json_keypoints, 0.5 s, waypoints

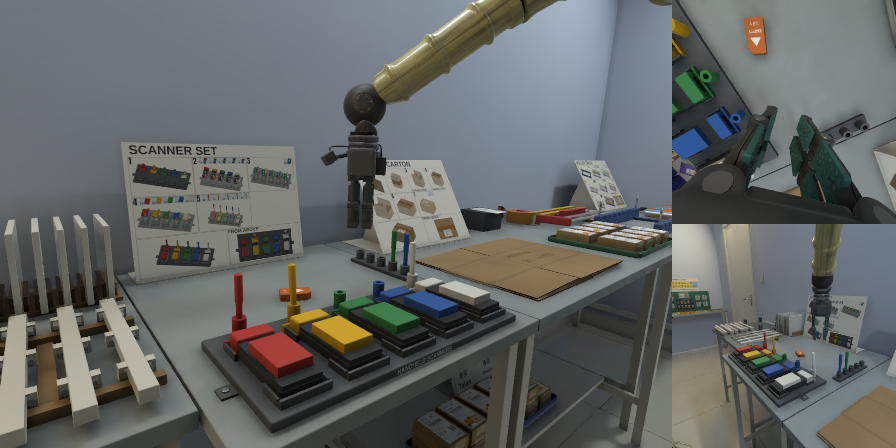R 746 -281 152, 0 0 -100, 62 -79 0, 29. Base. Camera 187 332 297, 71 -68 -19, -69 -72 2
{"arm": {"points": [745.7, -281.9, 272.5, 730.8, -262.2, 152.5, 761.0, -300.5, 152.4]}, "base": [0.0, 0.0, 0.000]}

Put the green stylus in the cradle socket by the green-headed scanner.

{"arm": {"points": [763.3, -399.4, 258.1, 748.1, -380.6, 138.1, 778.4, -419.0, 138.2]}}
